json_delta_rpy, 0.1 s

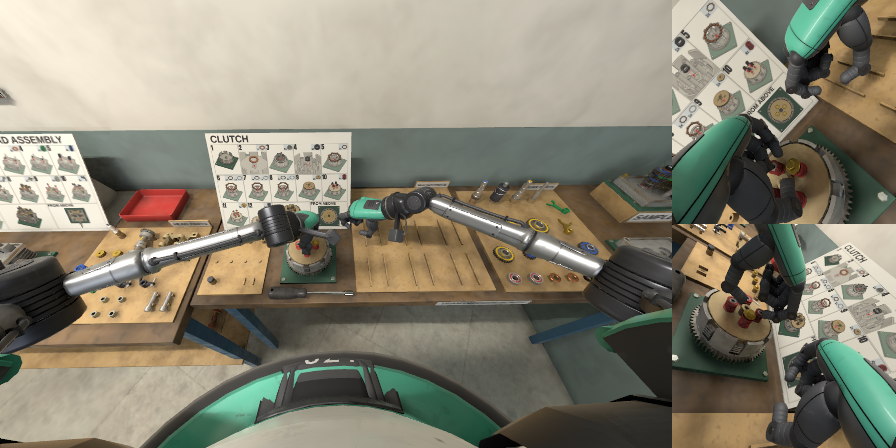R 468 -78 72, 8 16 -98, 46 87 18, 14, tips 17 26 106, 17 68 108, 6 43 74, -10 40 66, -21 39 60. L 429 44 82, 0 -1 -100, -96 29 0, 15, tips 17 -26 106, 17 -68 108, 6 -43 74, -10 -40 66, -21 -39 60. Base. Head -3 51. Camera 80 -4 595, 62 -3 -78, -5 -100 0

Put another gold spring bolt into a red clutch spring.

{"left": {"position": {"x": 5.3, "y": 17.5, "z": 1.9}}}
